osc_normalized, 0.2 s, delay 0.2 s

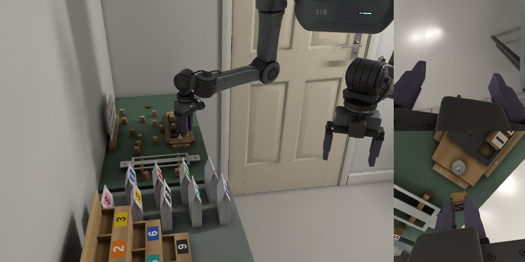R 196 -522 96, 0 0 -100, -94 35 0, 17. L 565 29 291, 0 0 -100, 0 -100 0, 94. Base. Camera 1365 -96 773, -83 -27 -48, -30 95 -2

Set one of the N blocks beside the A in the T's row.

[-0.222, -0.184, 0.031, 0.001, -0.005, -0.292, 0.81, 0.000, 0.000, 0.000, 0.000, 0.000, 0.000, -1.00, 0.000, 0.000, 0.000]
